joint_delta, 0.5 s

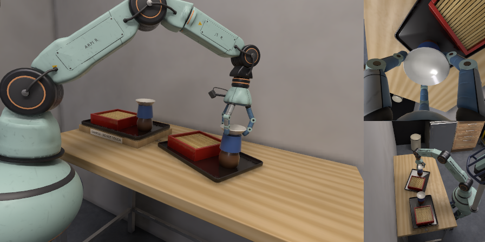R joints 38 37 69 0 71 -36, 436 -375 143, -13 -2 -99, 99 -3 -13, 71, tips 0 -47 147, 36 21 147, -36 20 146. Torso joints 260. Base. Camera -282 -651 355, 80 55 -25, 58 -81 8

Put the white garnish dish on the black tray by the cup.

R500503502500495500501t500499500i501501500m499501500 B500500500
